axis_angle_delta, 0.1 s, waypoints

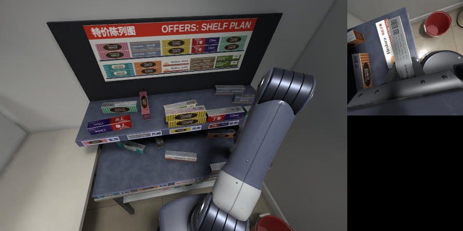R 343 -313 115, 5 -37 -93, -100 -3 -5, 37. Base. Head -10 46. Camera 21 139 840, 69 -12 -72, -17 -99 0

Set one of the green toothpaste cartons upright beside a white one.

position: -0.2 -0.8 -0.7; rotation: -0.96 -0.02 -0.28 2.2; gripper: 0.0
head: 0.4 0.0
